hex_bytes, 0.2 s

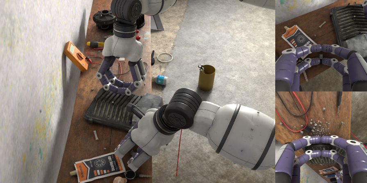R -86 1014 1087, -10 96 -27, 94 0 -34, 0, tips 29 -12 210, 29 10 210, -29 11 208, -29 -11 208. L -44 1014 799, -46 85 27, 49 -1 87, 0, tips 29 11 209, 29 -10 209, -29 -15 212, -29 16 212. Camera 1035, -1 68 73, 100 2 0

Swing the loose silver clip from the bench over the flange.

800800800800800800FFF800800800800800800800800800800800800800800800800800800F0E8008B48308007158318007208378008D3837
